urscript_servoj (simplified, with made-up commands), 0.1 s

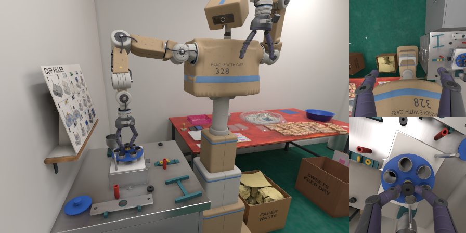R joints 10 104 -66 108 -34 -2 168, 138 -582 1025, 0 -1 -100, 34 -94 0, 23, tips 0 -20 146, 0 20 146. L joints 160 -13 -118 81 -44 73 -71, 283 -16 1440, 0 0 -100, 0 -100 0, 126, tips 0 75 146, 0 -74 147. Torso joints 739. Base. Camera 941 -549 1409, -92 24 -30, 25 97 0
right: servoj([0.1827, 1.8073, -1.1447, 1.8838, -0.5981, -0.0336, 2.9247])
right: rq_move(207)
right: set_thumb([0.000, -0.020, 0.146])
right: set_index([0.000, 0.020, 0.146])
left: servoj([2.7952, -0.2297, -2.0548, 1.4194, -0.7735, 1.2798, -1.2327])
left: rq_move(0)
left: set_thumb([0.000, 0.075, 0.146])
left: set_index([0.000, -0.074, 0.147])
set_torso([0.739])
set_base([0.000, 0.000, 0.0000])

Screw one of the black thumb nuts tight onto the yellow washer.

right: servoj([0.1491, 1.8168, -1.1258, 1.8882, -0.5808, -0.0294, 2.5634])
right: rq_move(199)
right: set_thumb([0.000, -0.023, 0.146])
right: set_index([0.000, 0.023, 0.146])
